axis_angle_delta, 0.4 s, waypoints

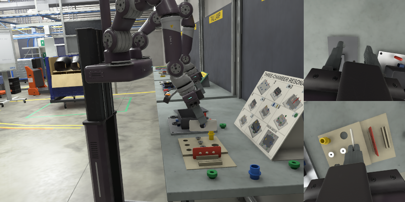R 423 -333 131, 42 4 -91, 8 -100 0, 2. L 408 264 133, 41 8 -91, 20 -98 0, 50. Base. Camera 443 -1249 410, -22 95 -21, 98 21 -7

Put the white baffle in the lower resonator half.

right position: -3.5 14.8 1.0; rotation: -0.13 0.15 0.98 1.6; gripper: 0.0
left position: 0.0 0.0 0.0
base: 0.0 0.0 0.0
